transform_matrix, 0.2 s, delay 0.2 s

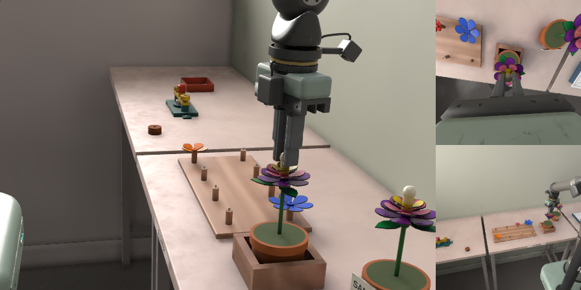R 510 -15 1038, -1 -1 -100, 26 -97 0, 14. Camera 224 -749 1312, 23 92 -32, 97 -23 4
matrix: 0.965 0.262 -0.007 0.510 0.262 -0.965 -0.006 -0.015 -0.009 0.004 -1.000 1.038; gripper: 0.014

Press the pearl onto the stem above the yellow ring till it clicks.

matrix: 0.965 0.262 -0.008 0.510 0.261 -0.965 -0.006 -0.015 -0.009 0.004 -1.000 1.030; gripper: 0.008
